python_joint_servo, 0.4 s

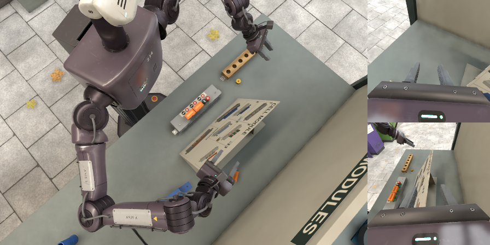R joints 58 57 -38 102 -70 24 -126, 521 -119 1157, 16 84 -52, 99 -16 4, 57. L joints 27 108 -51 128 -18 -25 -67, 491 417 1033, 76 9 -64, 12 -99 0, 44. Torso joints 776. Base. Camera 426 -262 1976, -12 22 -97, 88 48 0
right.servo_j([1.006, 0.989, -0.669, 1.786, -1.214, 0.427, -2.192])
right.gripper.move(0.057)
left.servo_j([0.479, 1.885, -0.887, 2.229, -0.309, -0.432, -1.177])
left.gripper.move(0.044)
torso.move(0.776)
base.move(0.000, 0.000, 0.000)

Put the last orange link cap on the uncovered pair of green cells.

right.servo_j([1.018, 0.943, -0.735, 1.665, -1.211, 0.411, -2.289])
left.servo_j([0.478, 1.883, -0.886, 2.227, -0.310, -0.433, -1.178])
